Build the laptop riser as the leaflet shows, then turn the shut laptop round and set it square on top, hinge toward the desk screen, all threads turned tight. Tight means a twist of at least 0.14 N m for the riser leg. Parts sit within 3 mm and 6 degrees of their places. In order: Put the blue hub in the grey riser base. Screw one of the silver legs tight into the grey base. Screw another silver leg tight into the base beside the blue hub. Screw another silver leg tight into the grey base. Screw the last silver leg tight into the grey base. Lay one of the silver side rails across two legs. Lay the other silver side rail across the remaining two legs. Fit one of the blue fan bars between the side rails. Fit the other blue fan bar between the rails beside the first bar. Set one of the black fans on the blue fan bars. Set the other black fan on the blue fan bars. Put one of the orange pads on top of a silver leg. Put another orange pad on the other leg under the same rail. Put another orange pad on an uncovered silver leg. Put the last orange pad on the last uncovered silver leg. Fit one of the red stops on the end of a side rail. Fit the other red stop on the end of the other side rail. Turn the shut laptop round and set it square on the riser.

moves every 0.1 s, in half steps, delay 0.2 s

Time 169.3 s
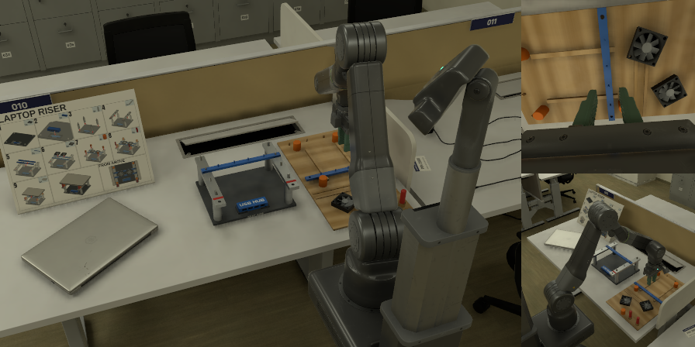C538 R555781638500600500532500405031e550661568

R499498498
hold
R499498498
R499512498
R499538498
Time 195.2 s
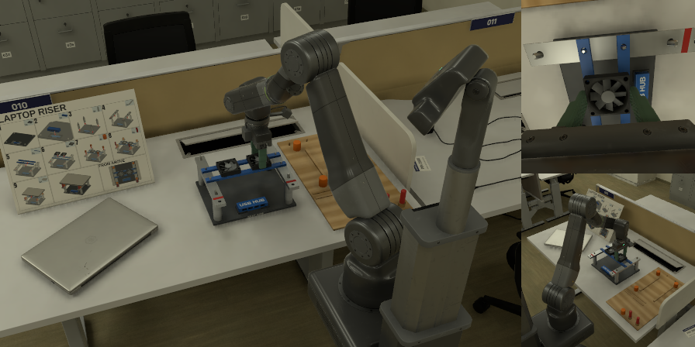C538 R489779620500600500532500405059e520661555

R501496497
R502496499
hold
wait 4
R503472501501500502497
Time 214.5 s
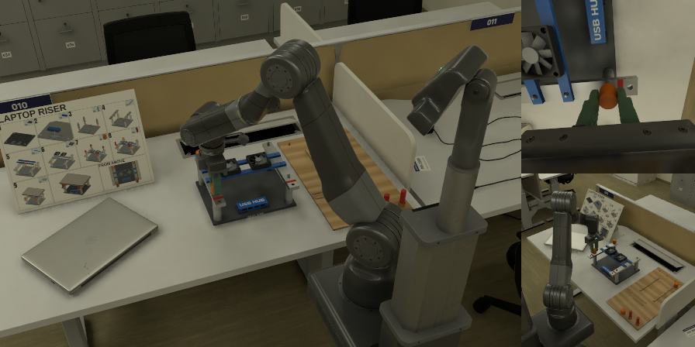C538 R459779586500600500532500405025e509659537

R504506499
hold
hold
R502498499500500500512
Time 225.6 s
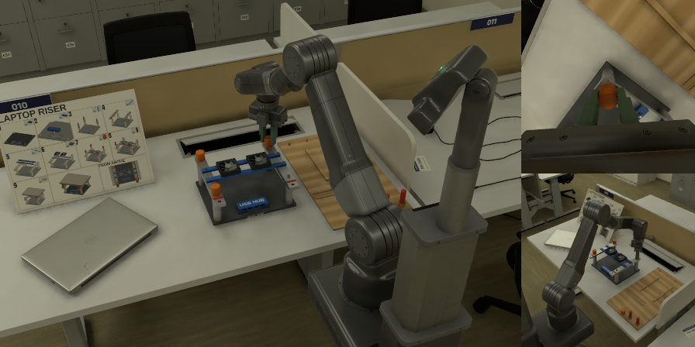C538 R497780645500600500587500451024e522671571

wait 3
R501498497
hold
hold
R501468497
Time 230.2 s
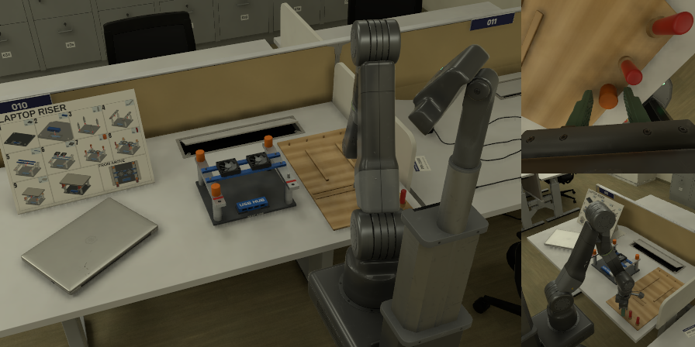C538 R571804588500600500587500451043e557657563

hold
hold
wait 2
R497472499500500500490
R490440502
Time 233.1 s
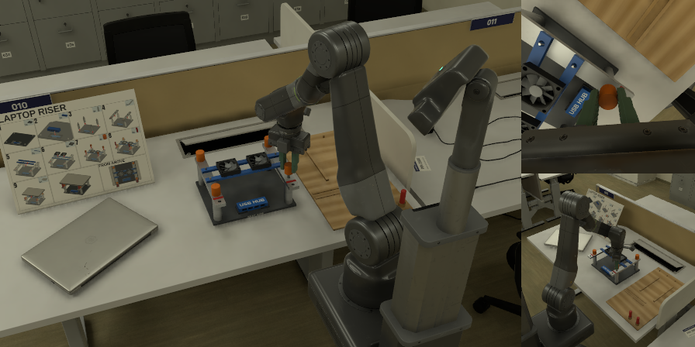C538 R511776604500600500587500451025e534651543

R500502500
R500506500
R501508497
R501508497
R501508497
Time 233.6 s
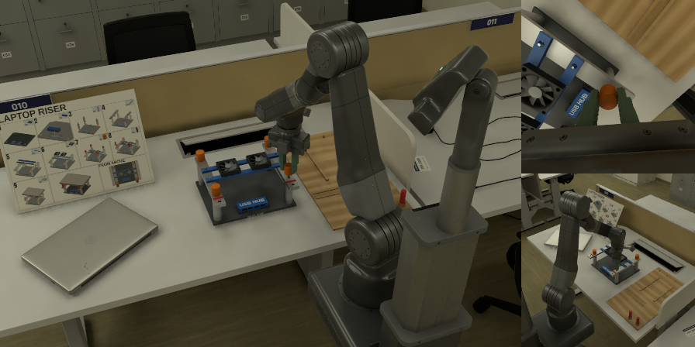C538 R511777604500600500587500451025e534651543

R502508499
R502508499
R502508499
R502510499
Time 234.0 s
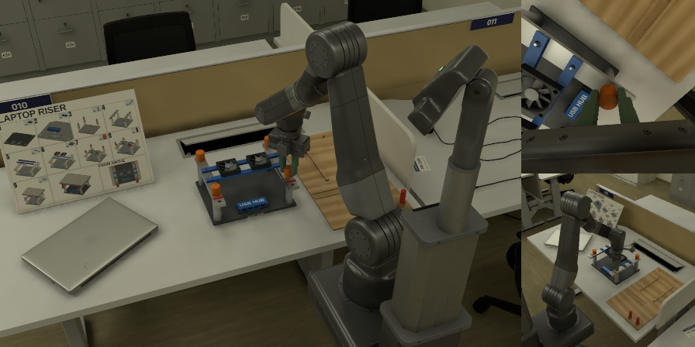C538 R511779604500600500587500451025e533652544

hold
R501502497
hold
hold
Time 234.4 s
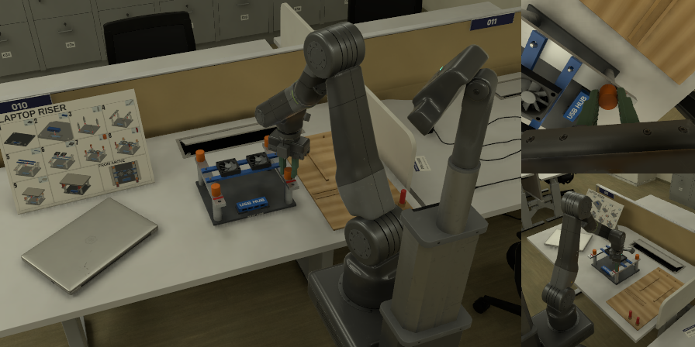C538 R511780604500600500587500451025e532653546

R502500499
R502500499500500500512
R502498499
hold
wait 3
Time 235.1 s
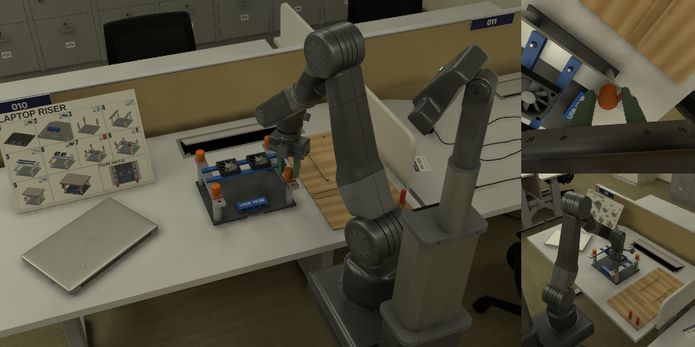C538 R511780604500600500587500451037e532653545

R501498497
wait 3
R502470499500498500500
R508442499
R544440491500492500500
R585454486500486500497
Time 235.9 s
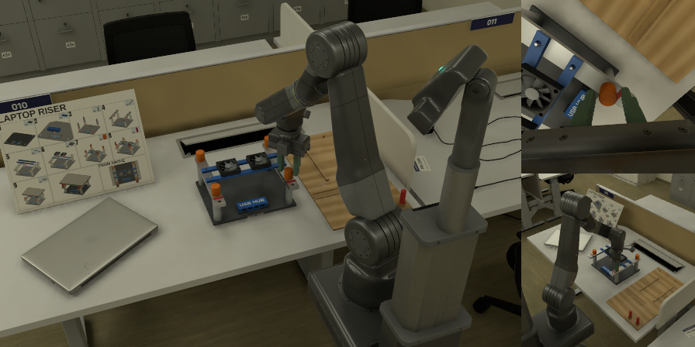C538 R511776604500600500588500452037e533652544

R614474483500486500500
R626490480499486498500
R627500479499486498500
R627502479499486498500
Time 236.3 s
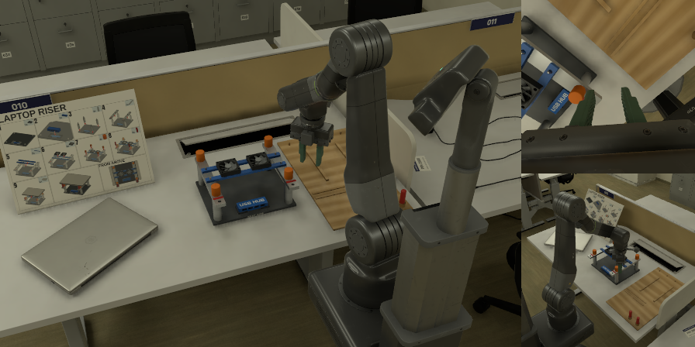C538 R530768601500600500592501460035e544647535

R617506481499488498500
R606512484499490498500
R585522488
R568528488501496497500
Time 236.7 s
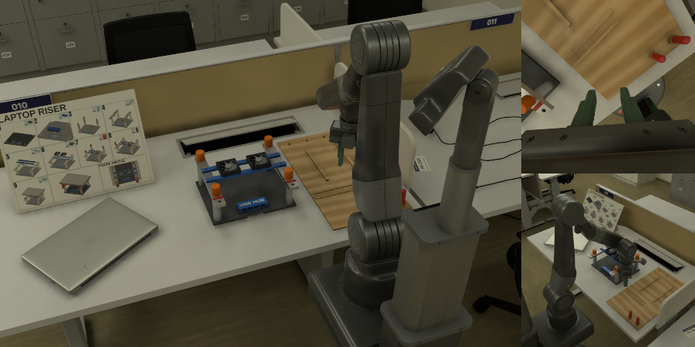C538 R556769597500600500595500469034e553645532

R556534490
R553538492500500500500
R553540492
R553540492
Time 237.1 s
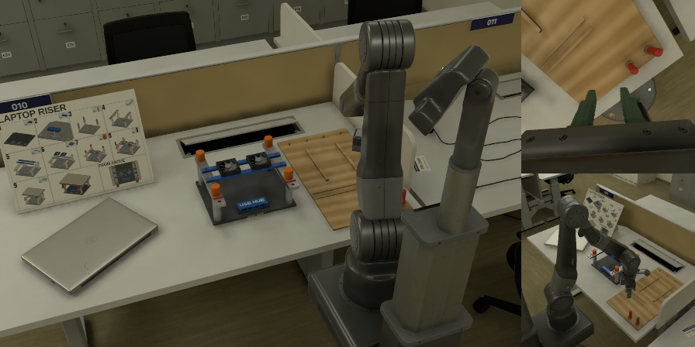C538 R570775595500600500596500471034e557646535

R546536492
R538530493
R522516496
hold
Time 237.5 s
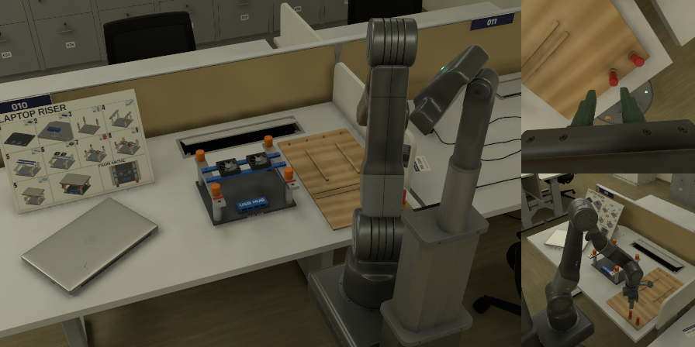C538 R581783594499600500596501471034e561648544

hold
hold
R499500498
hold
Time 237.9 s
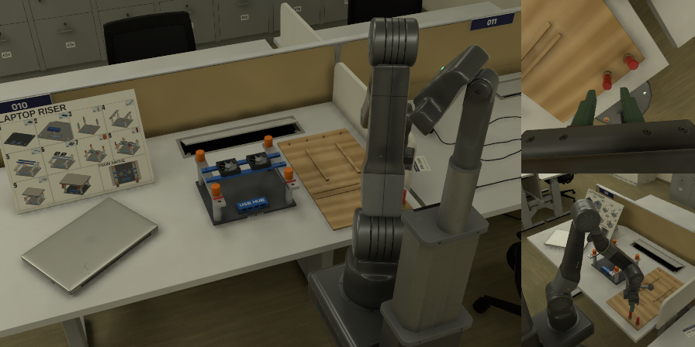C538 R583785593500600500596500471034e563649546

R499508498
R497524499
R498542501
R498554501
R500554500
R499542498
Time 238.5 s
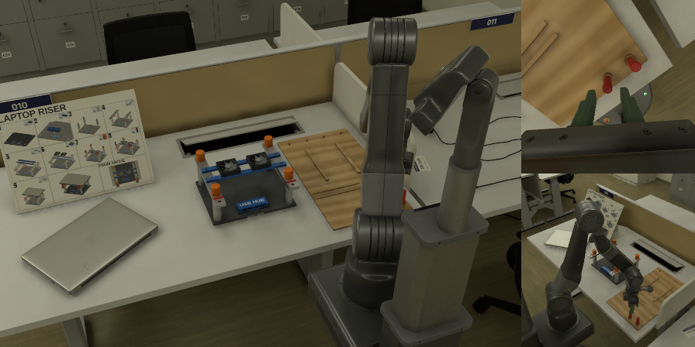C538 R583790593500600500596500471034e563651551

R499526498502500499475
R499512498
hold
R499500498
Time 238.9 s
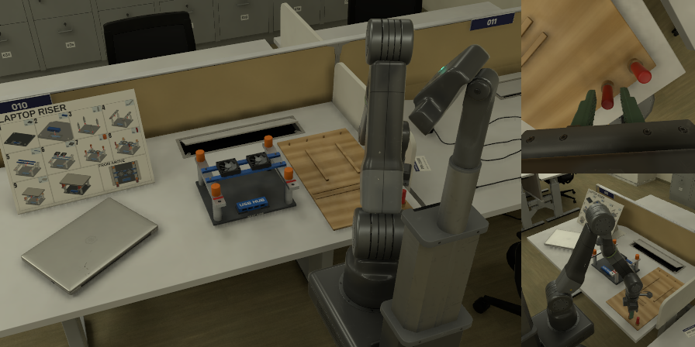C538 R583799593500600500596500471034e564656561

hold
hold
hold
hold
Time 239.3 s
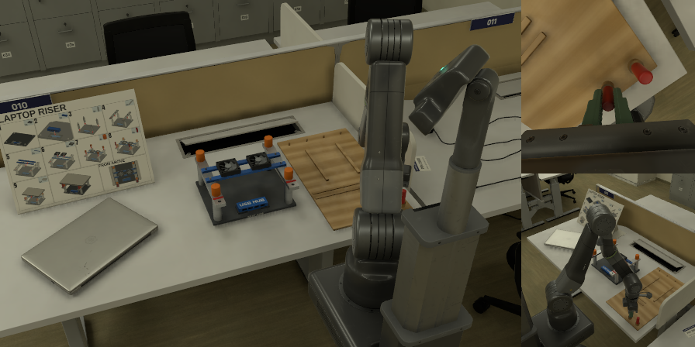C538 R583800593500600501596500471015e564656561

hold
hold
R497500499
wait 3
R497472497
R488444496
R456428492
R420428489
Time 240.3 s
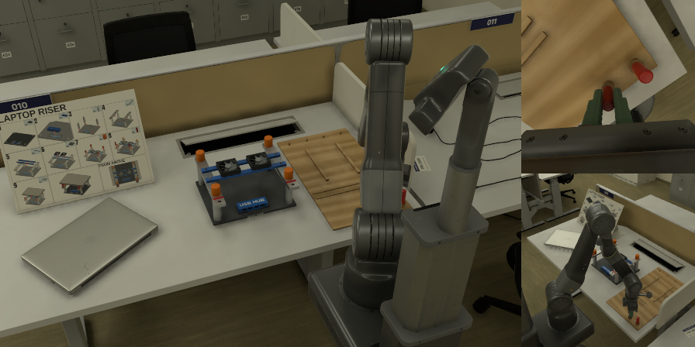C538 R582799593500600500596500471015e563655559

R397432485
R388440484
R386448483
R382454485
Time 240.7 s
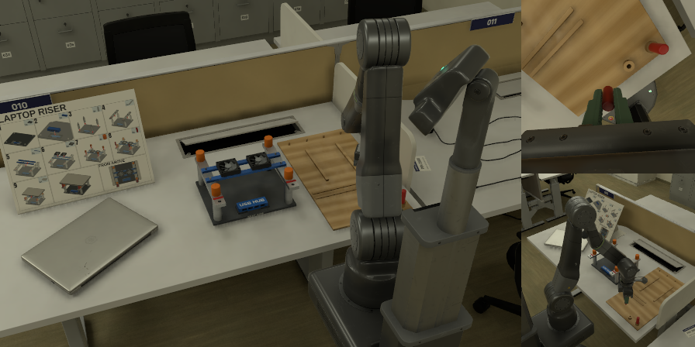C538 R568783591501600501596499471015e556647541

R377466484
R376480485
R373492484
R373498484
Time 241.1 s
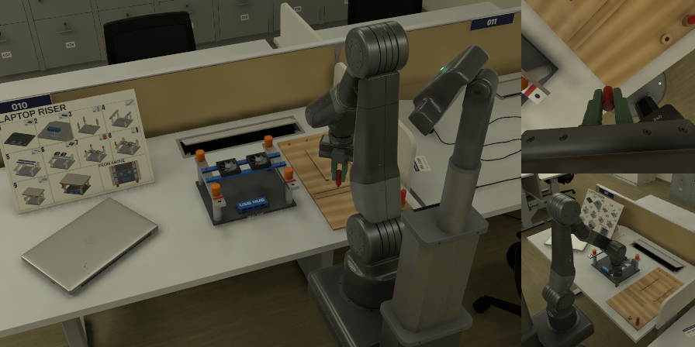C538 R546774588501600501596499471015e550644528

R373502484
R373502484
R373502484
R373502484
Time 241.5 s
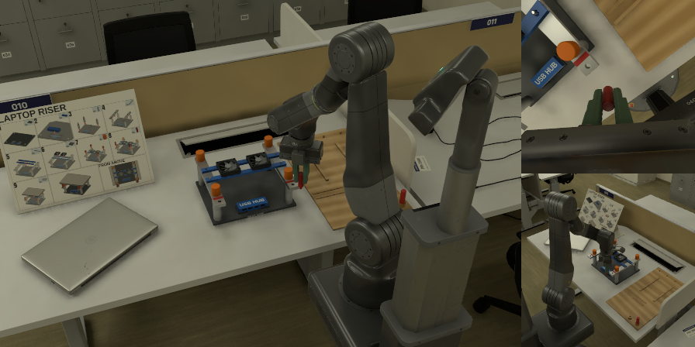C538 R516772584501600501596499471015e542645527

R373502484
R373500484
R374500486
R383504486
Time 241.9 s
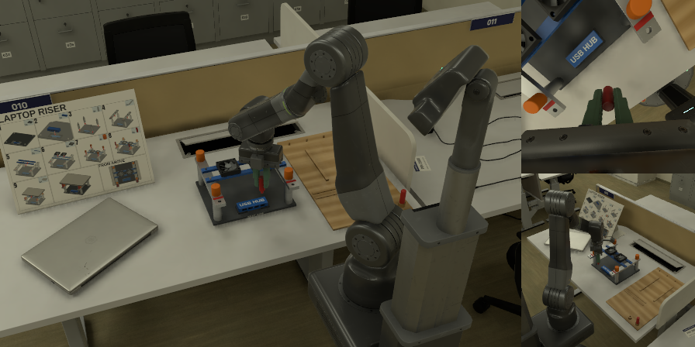C538 R488772581501600501596499471015e530648529

R415514491
R450522494
R480516497
hold
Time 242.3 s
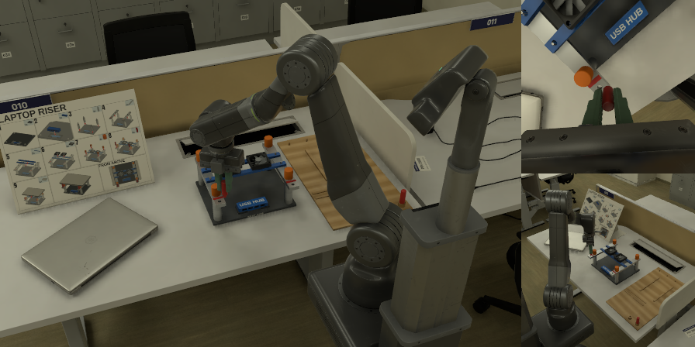C538 R464773578501600501596499471015e516654531

hold
hold
hold
hold
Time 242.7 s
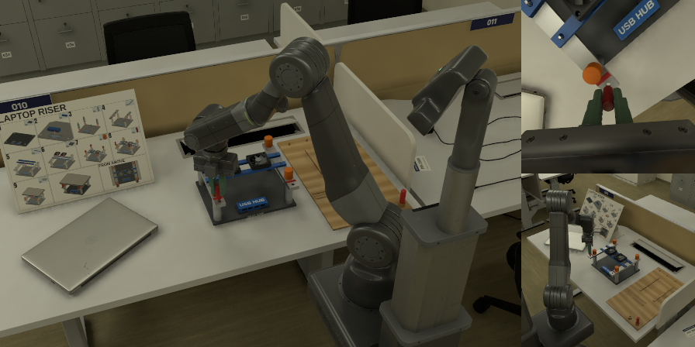C538 R462775577500600501596500471015e514655531

R504498500
hold
R504498500
hold
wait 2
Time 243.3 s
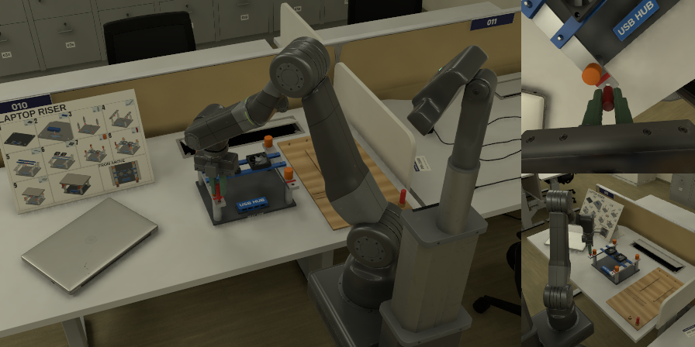C538 R462775578500600501596500471015e514655532

R502502499
R502504499
R502506499
R502508499
R502508499
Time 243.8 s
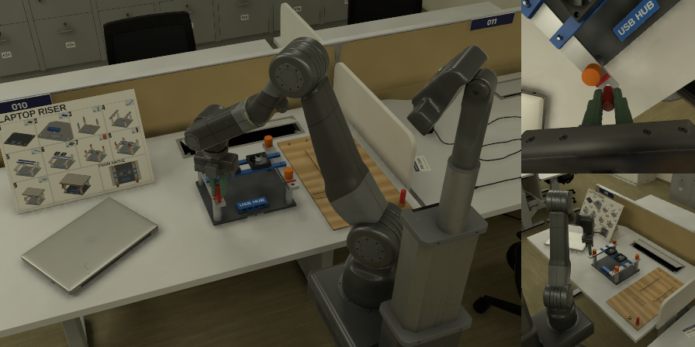C538 R462776578500600501596500471015e513655532

R502508499
R504508499
R504508499
hold
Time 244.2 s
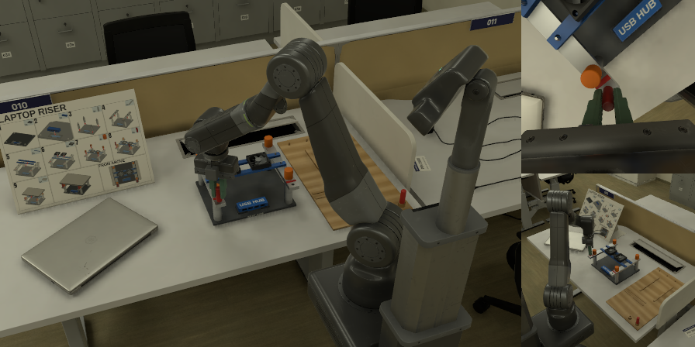C538 R462778578500600501596500471015e512656532

hold
R502500499498500501512
R502498499
R502498499500500500500
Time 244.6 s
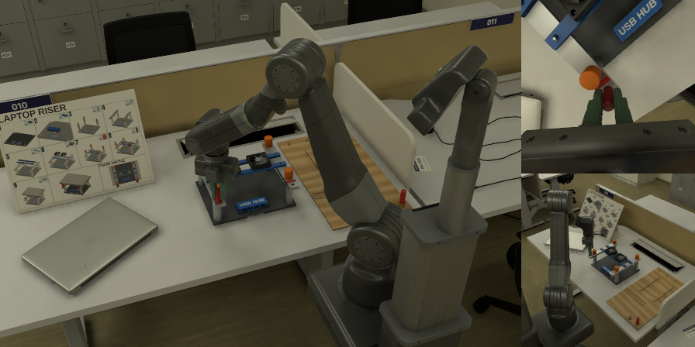C538 R462779578500600501596500471015e512656533

hold
hold
hold
hold
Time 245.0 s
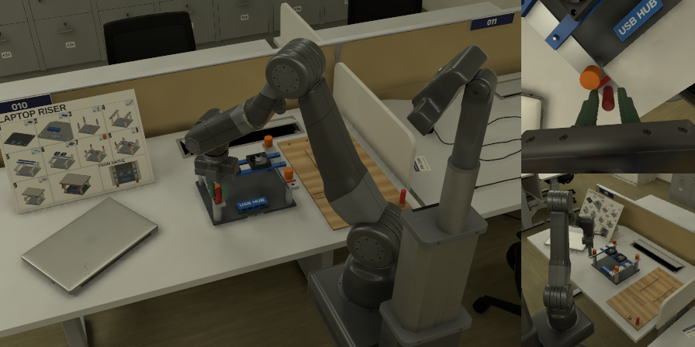C538 R462779578500600500596500471027e512656533

hold
R502470499
R509442501
R536428505500506500500
R568436509500512500503
R598460515500514500500
R619486517500512500500
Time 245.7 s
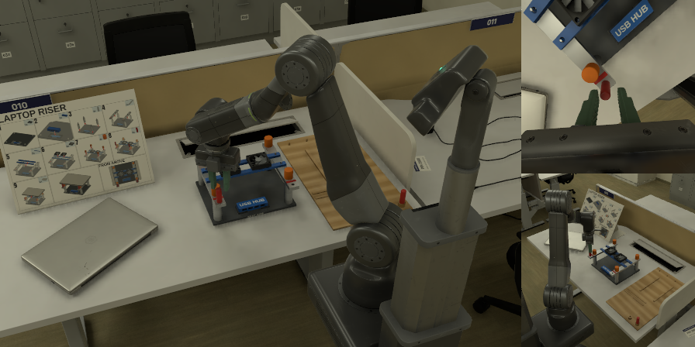C538 R465769578500600500595500469027e519652530

R628498518500512500500
R630498517500514500500
R630498517499514498500
R628500518499512498500
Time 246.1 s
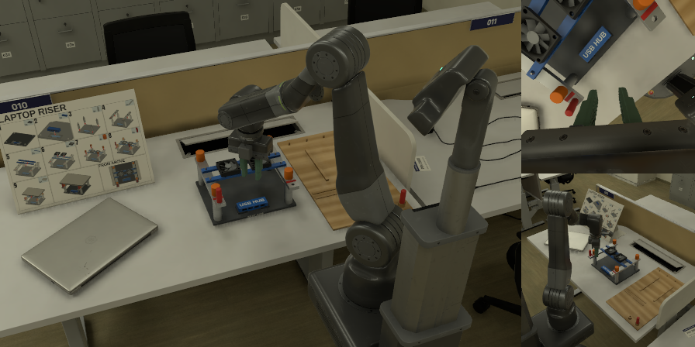C538 R488764582500600500592500460030e534647527

R628500518502512499500
R628500518502512499500
R628500518501514497500
R627500521499514498503
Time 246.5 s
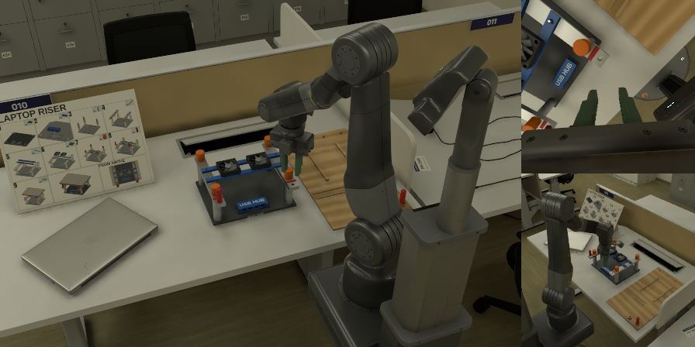C538 R516764586499600500587500451030e546644523

R627500521499512498500
R621504518501512497500
R601510516501508497500
R580516511501504497500
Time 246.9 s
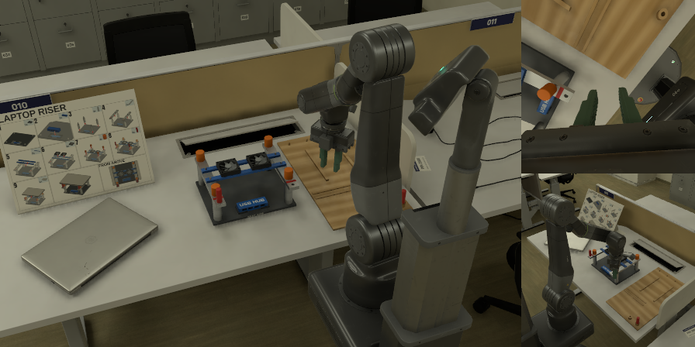C538 R539764589499600500583500444030e553643522

R566522510
R562526510
R560528511
R559530509
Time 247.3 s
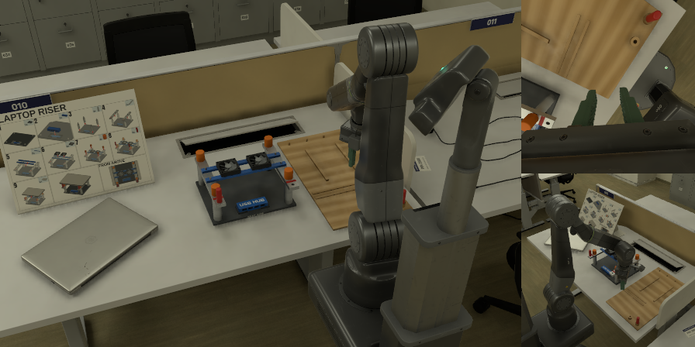C538 R561767592500600500580500440033e556644527

R557530508
R557528508
R558528509
R559530509
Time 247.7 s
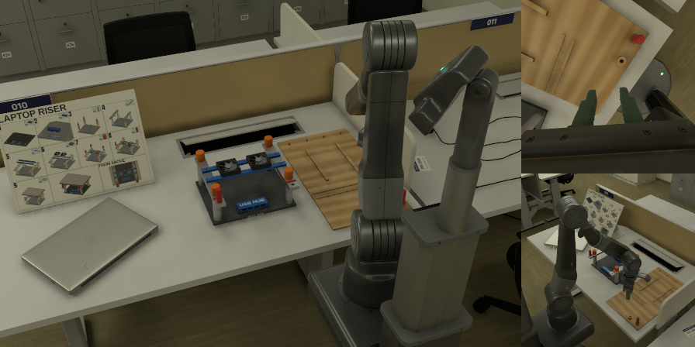C538 R574774595500600500580500440033e559646535

R559530507
R557528508
R550524506
R543520505
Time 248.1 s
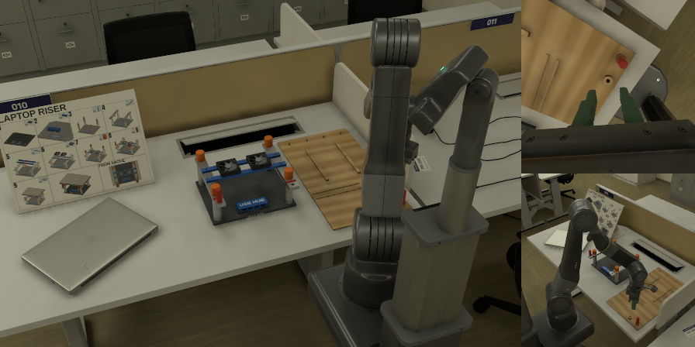C538 R587780597500600500580500440033e564649544

R525512503
hold
hold
hold
